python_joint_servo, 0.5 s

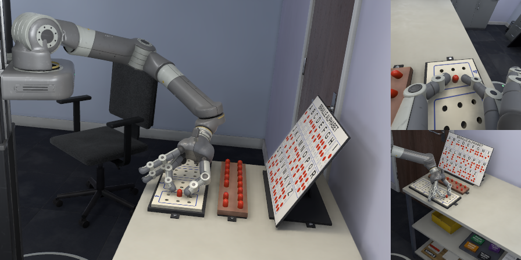R joints -33 100 -70 93 26 65 157, 466 -327 863, -46 -67 -59, -85 53 7, 23, tips 0 -24 175, 30 118 163, 0 22 178, -30 121 160. Torso joints 858. Camera 199 -1419 1426, 25 91 -32, 97 -24 7
arm.servo_j([-0.571, 1.751, -1.223, 1.625, 0.447, 1.130, 2.739])
arm.gripper.move(0.023)
arm.move_thumb(0.000, -0.024, 0.175)
arm.move_index(0.030, 0.118, 0.163)
arm.move_middle(0.000, 0.022, 0.178)
arm.move_ring(-0.030, 0.121, 0.160)
torso.move(0.858)

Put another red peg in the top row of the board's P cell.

arm.servo_j([-0.567, 1.684, -1.249, 1.670, 0.440, 1.133, 2.694])
arm.move_index(0.030, 0.124, 0.157)
arm.move_ring(-0.030, 0.124, 0.157)
